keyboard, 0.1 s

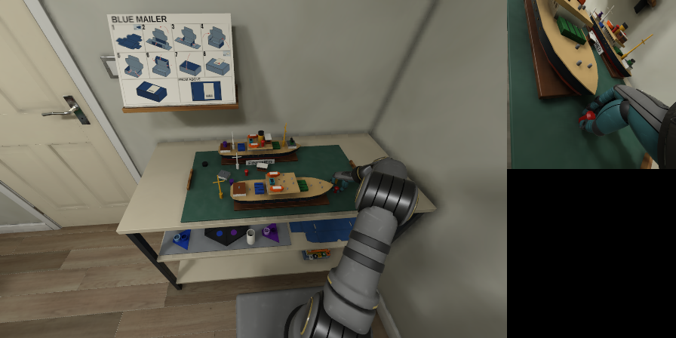R 346 617 527, 0 100 0, -63 0 77, 6, tips 13 28 105, 18 47 106, 3 46 105. Base. Head -5 44. Camera 646, 0 69 72, 100 0 0

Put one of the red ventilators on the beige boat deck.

> x6
